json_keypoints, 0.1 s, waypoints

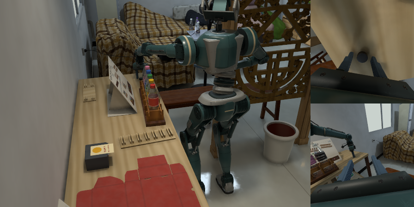R 348 -21 162, 77 63 0, 63 -77 1, 54. L 600 357 18, -1 0 -100, 62 78 0, 52. Base. Camera -1523 890 971, 84 -25 -48, -31 -95 -4
{"right": {"points": [255.5, -96.8, 162.2, 324.8, 7.9, 161.8, 371.9, -49.6, 162.5]}, "left": {"points": [600.5, 357.2, 138.3, 622.1, 385.7, 18.2, 577.2, 329.0, 18.5]}, "base": [0.0, 0.0, 0.000]}

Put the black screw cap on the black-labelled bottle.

{"right": {"points": [255.9, -97.4, 162.8, 324.6, 7.8, 162.6, 372.0, -49.5, 162.9]}, "left": {"points": [600.3, 357.5, 134.1, 622.5, 385.8, 14.0, 576.7, 329.9, 14.1]}, "base": [-0.5, 0.1, 0.000]}
